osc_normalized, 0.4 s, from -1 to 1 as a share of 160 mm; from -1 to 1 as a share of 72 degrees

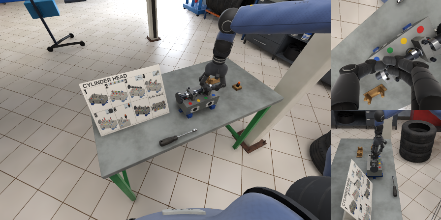R 712 -409 973, 0 0 -100, 44 90 0, 0, tips 0 -10 159, 15 2 157, -15 14 162. Base. Head -12 49. Camera 132 -24 1540, 64 -13 -76, -21 -98 0

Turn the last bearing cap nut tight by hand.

[0.001, -0.002, 0.003, 0.002, 0.000, 0.018, 0.95, 0.000, -0.079, 0.029, 0.000, 0.049, 0.011, 0.000, 0.091, 0.029, 0.000, 0.000, 0.000, 0.000, 0.000]
